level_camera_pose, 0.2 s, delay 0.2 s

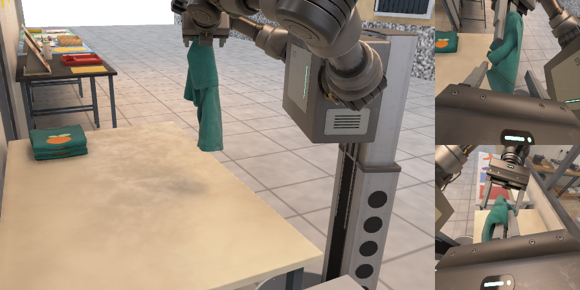R -60 80 1094, 15 42 -89, -87 -38 -32, 5. L -33 118 1043, -6 50 86, 100 0 7, 80. Base. Camera 583, 0 36 93, 100 -1 0
R485520523515542411413462468005 L492529511494550586600500507080 B500500500

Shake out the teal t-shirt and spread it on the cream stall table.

R485520523514543411414462468000 L492529511494550586600500507018
